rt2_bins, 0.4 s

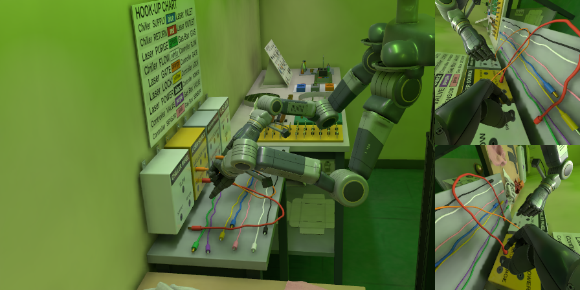R 574 55 127, 64 1 -77, -1 100 0, 5, tips 15 32 124, 16 62 125, 7 43 74, -10 40 66, -22 39 59. L 594 273 117, 63 1 -78, -3 100 -1, 2, tips 15 -35 124, 16 -61 127, 7 -43 75, -9 -40 66, -21 -39 59. Base. Camera 266 1499 730, 23 -91 -34, -97 -21 -8

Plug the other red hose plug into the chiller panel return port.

0 118 63 157 128 122 128 229 128 128 128 128 128 128 128 128 128 128 128 128 128 128 128 122 149 118 121 120 126 254 130 113 122 131 145 121 128 128 126 128 128 126 128 128 126 128 128 128
